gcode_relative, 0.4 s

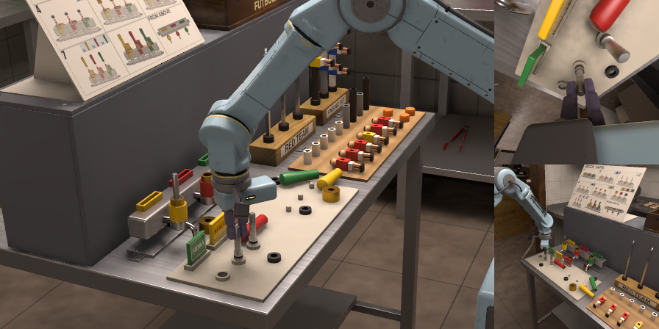R 620 140 71, 0 0 -100, -64 -76 0, 11. Base. Camera 8 1260 741, 42 -82 -39, -89 -44 -4

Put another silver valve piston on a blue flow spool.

G91 G1 X20.1 Y-19.4 Z47.7 A0.0 B0.0 C-0.5 S6.9
